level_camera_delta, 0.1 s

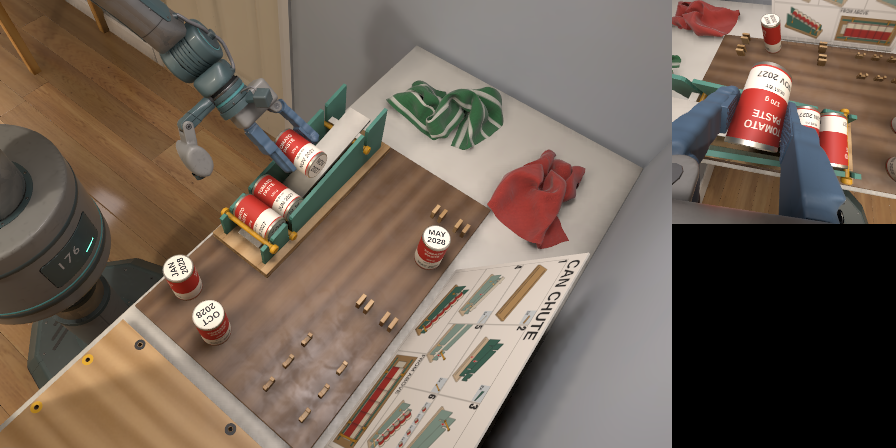R -50 722 557, 63 69 -35, -64 21 -74, 53. Base. Camera 885, 4 86 51, 100 -5 0

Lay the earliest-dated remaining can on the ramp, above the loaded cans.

R497511506500495500490
